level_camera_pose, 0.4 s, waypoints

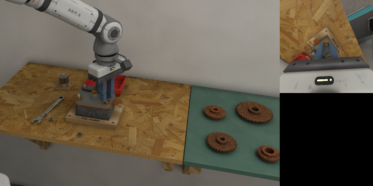R -72 580 897, 0 100 0, -65 0 -76, 20. Camera 685, 3 53 85, 100 -6 0
R482645474500600500435500424020

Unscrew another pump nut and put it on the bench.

R482645474500600500431500428011
